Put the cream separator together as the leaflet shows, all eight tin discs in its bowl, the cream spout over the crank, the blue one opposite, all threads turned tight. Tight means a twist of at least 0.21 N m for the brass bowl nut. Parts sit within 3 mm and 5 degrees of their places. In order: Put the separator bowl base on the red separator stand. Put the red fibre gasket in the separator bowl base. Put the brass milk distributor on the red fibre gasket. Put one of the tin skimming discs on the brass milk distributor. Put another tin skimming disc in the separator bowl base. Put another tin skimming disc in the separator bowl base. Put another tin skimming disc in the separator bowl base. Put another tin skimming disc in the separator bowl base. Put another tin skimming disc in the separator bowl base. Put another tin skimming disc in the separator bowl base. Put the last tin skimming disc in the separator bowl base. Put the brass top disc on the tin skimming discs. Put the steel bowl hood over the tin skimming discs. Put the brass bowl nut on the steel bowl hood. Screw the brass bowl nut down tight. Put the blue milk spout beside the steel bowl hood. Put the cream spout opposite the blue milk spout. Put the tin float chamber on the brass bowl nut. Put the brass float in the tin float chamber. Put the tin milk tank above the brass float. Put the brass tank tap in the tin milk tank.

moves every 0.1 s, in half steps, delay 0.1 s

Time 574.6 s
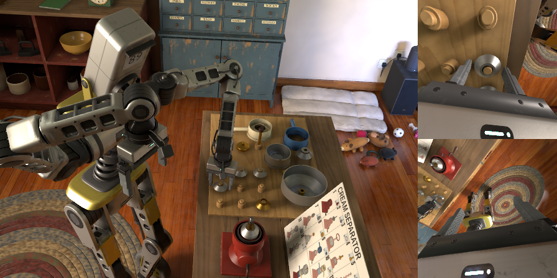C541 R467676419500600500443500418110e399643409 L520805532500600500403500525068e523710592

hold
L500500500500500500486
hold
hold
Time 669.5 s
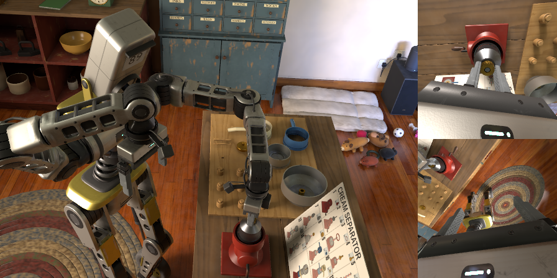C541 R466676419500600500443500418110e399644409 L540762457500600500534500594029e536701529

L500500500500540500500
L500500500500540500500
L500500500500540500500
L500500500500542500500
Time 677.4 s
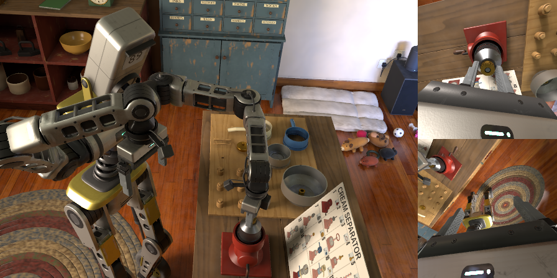C541 R466676419500600500443500418110e399644409 L540762457500600500534500594038e536701529

L500500500500446500500
hold
hold
L500500500500500500480
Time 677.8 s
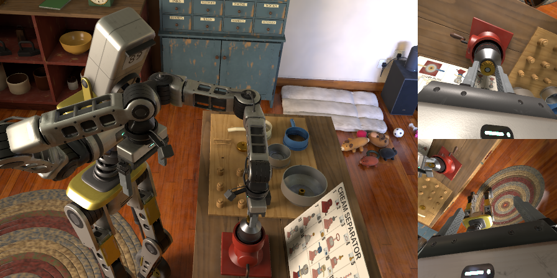C541 R466676419500600500443500418110e399644409 L540762457500600500494500600038e536701529

hold
hold
hold
hold
hold
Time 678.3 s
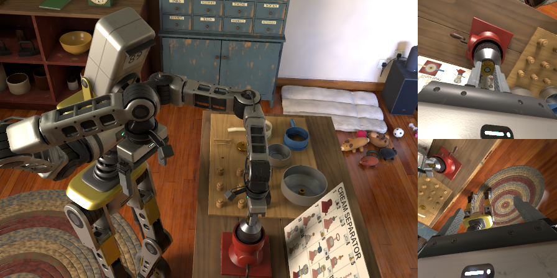C541 R466676419500600500443500418110e399644409 L540762457500600500493500600027e536701529

L500500500500518500500
L500500500500534500500
L500500500500542500500
L500500500500542500500
L500500500500532500500
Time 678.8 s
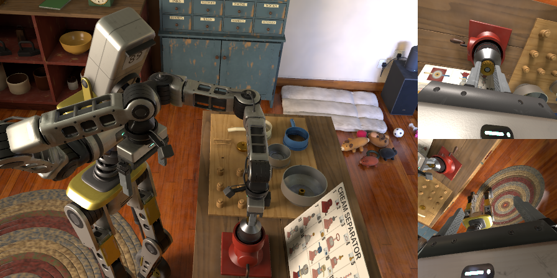C541 R466676419500600500443500418110e399644409 L540762457500600500512500599028e536701529

L500500500500522500500
L500500500500516500500
L500500500500514500500
L500500500500514500500
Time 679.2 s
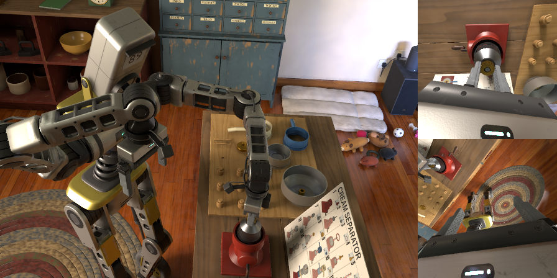C541 R466676419500600500443500418110e399644409 L540762457500600500530500596028e536701529

L500500500500516500500
L500500500500526500500
L500500500500536500500
L500500500500540500500
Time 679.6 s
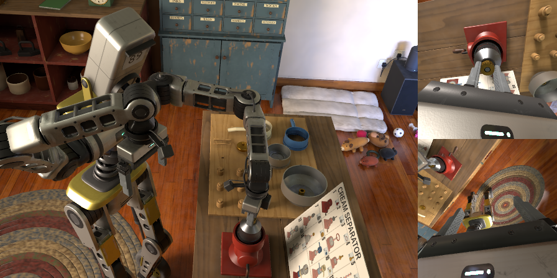C541 R466676419500600500443500418110e399644409 L540762457500600500542500591028e536701529

L500500500500540500500
L500500500500540500500
L500500500500540500500
L500500500500542500500
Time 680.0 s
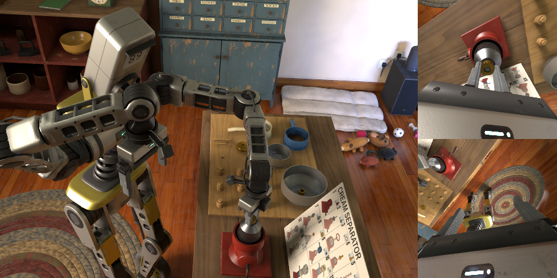C541 R466676419500600500443500418110e399644409 L540762457500600500566500575027e536701529

L500500500500542500500
L500500500500532500500
L500500500500522500500
L500500500500516500500
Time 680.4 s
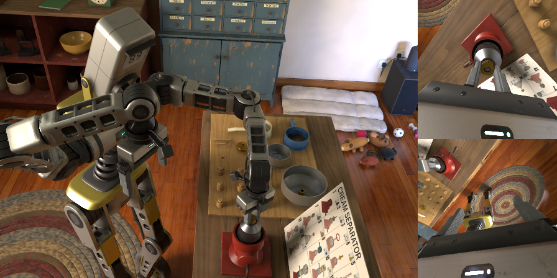C541 R466676419500600500443500418110e399644409 L540762457500600500584500555029e536701529

L500500500500514500500
L500500500500514500500
L500500500500518500500
L500500500500526500500
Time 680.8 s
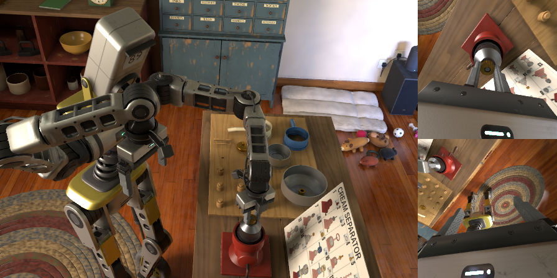C541 R466676419500600500443500418110e399644409 L540762457500600500589500546028e536701529

L500500500500532500500
L500500500500524500500
hold
hold
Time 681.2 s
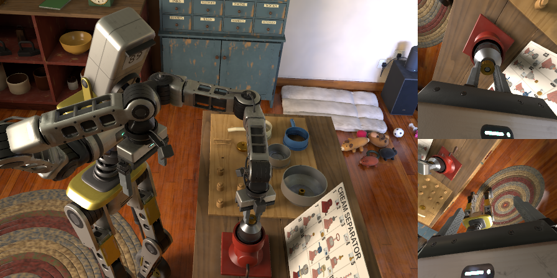C541 R466676419500600500443500418110e399644409 L540762457500600499596500529028e536702529

L501500502502500499510
hold
L500500500
hold
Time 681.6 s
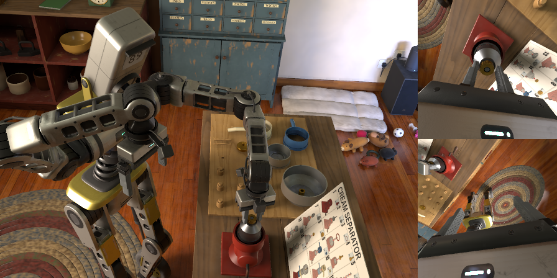C541 R466676419500600500443500418110e399644409 L541762457501600500596499528038e536701529

L500500500500494500500
L500500500500462500500
L500500500498428501500e501494502
L500500500498412501500
L500500500500410500500
